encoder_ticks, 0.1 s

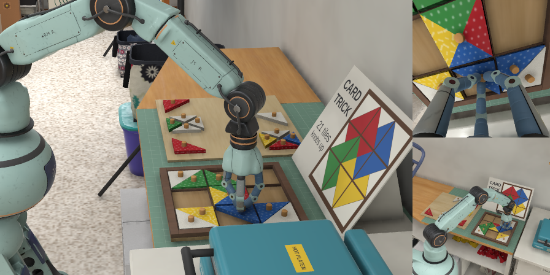R joints 30 52 70 3 53 14, 536 -316 42, 1 0 -100, 70 -71 1, 7, tips 0 -9 146, 12 6 146, -10 6 147. Torso joints 307. Base. Camera 249 -1655 842, 14 90 -42, 99 -14 2
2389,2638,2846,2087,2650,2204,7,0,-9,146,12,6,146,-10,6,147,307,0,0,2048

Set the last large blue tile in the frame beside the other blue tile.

2389,2632,2846,2087,2659,2204,0,0,4,138,-10,0,134,10,-3,134,307,0,0,2048
